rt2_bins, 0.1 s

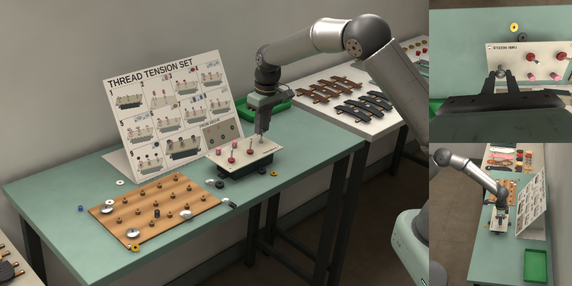R 396 -462 950, 0 -1 -100, 79 61 0, 24. Base. Camera 745 866 1685, -13 -85 -50, -99 13 4

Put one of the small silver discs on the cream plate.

0 128 128 126 128 128 128 211 128 128 128
